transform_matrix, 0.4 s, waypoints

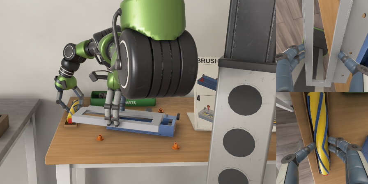R 583 -251 34, -20 -12 -97, -85 -48 23, 28, tips 0 -23 145, 12 22 147, -12 22 146. L 239 -15 149, 0 0 -100, 21 -98 0, 77, tips 0 47 145, 12 -47 147, -12 -47 147. Base. Camera -152 713 474, 39 -87 -29, -91 -42 3
right matrix: 0.490 -0.848 -0.200 0.583 -0.872 -0.477 -0.115 -0.251 0.002 0.231 -0.973 0.034; gripper: 0.028; thumb: 0.000 -0.023 0.145; index: 0.012 0.022 0.147; middle: -0.012 0.022 0.146
left matrix: 0.977 0.212 0.000 0.239 0.212 -0.977 0.002 -0.015 0.000 -0.002 -1.000 0.149; gripper: 0.077; thumb: 0.000 0.047 0.145; index: 0.012 -0.047 0.147; middle: -0.012 -0.047 0.147
base: 0.000 0.000 0.000

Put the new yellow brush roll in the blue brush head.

right matrix: 0.562 -0.805 -0.191 0.578 -0.827 -0.547 -0.127 -0.251 -0.002 0.229 -0.973 0.085; gripper: 0.013; thumb: 0.000 0.003 0.133; index: 0.012 0.002 0.139; middle: -0.012 0.002 0.139
left matrix: 0.980 0.201 0.001 0.239 0.201 -0.980 0.002 -0.015 0.002 -0.001 -1.000 0.150; gripper: 0.062; thumb: 0.000 0.017 0.139; index: 0.012 -0.023 0.144; middle: -0.012 -0.023 0.144
base: 0.000 0.000 0.001
